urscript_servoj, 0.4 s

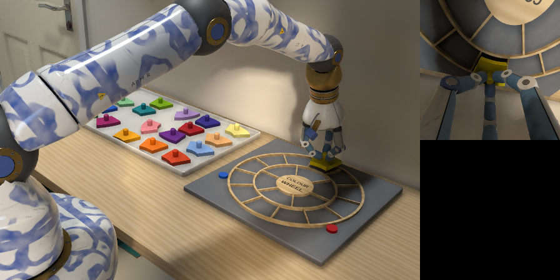R joints 12 62 5 51 -4 53 -83, 737 -116 54, 24 -2 -97, 27 96 5, 9, tips 0 -13 146, 11 6 146, -10 6 146. Torso joints 526. Base. Camera -139 -548 543, 67 60 -44, 68 -74 3
servoj([0.2157, 1.0848, 0.0875, 0.8942, -0.0655, 0.9205, -1.4437])
rq_move(239)
set_thumb([0.000, -0.013, 0.146])
set_index([0.011, 0.006, 0.146])
set_middle([-0.010, 0.006, 0.146])
set_torso([0.526])
set_base([0.000, 0.000, 0.0000])

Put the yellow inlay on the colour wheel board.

servoj([0.2064, 1.1618, 0.0820, 0.7606, -0.0673, 1.0409, -1.4366])
rq_move(255)
set_thumb([0.000, -0.013, 0.145])
set_index([0.011, 0.005, 0.145])
set_middle([-0.009, 0.005, 0.145])
set_base([0.000, 0.000, 0.0001])
